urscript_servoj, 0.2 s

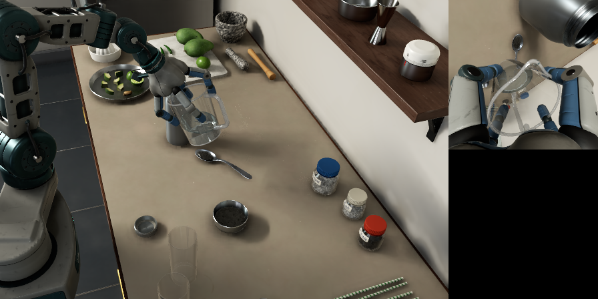R joints -73 42 1 119 26 30 12, 529 265 229, 57 -9 -82, 82 5 57, 103, tips 0 -65 157, 59 0 157, 0 57 156, -59 0 158. Torso joints 557. Camera 245 -699 990, 27 69 -67, 94 -33 4
servoj([-1.2785, 0.7266, 0.0174, 2.0712, 0.4499, 0.5175, 0.2024])
rq_move(91)
set_thumb([0.000, -0.065, 0.157])
set_index([0.059, 0.000, 0.157])
set_middle([0.000, 0.057, 0.156])
set_ring([-0.059, 0.000, 0.158])
set_torso([0.557])

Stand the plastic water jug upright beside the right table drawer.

servoj([-1.1931, 0.8222, -0.1085, 2.2177, 0.2147, 0.5440, 0.2340])
rq_move(114)
set_thumb([0.000, -0.025, 0.149])
set_index([0.008, 0.000, 0.140])
set_middle([0.000, 0.008, 0.140])
set_ring([-0.006, 0.000, 0.140])
